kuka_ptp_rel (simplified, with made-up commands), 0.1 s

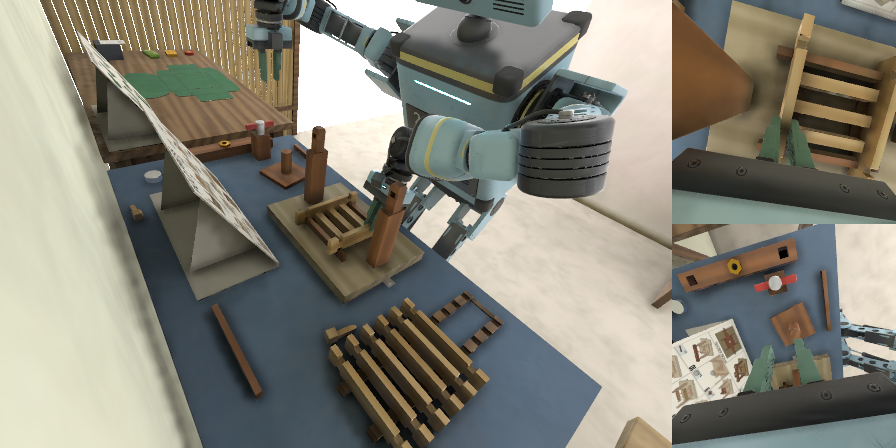R joints 153 74 -105 113 -74 103 -50, 420 -396 298, 1 0 -100, -100 1 -1, 28. L joints 128 21 -117 130 65 -73 114, 391 74 83, 31 0 -95, 0 -100 0, 11. Torso joints 392. Base. Camera 849 453 567, -51 -57 -65, -80 59 11

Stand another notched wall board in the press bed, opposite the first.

L: PTP_REL {A1 -0.21, A2 -0.05, A3 -0.12, A4 -0.01, A5 -0.29, A6 0.00, A7 0.14}
L: GRIP(0.2)
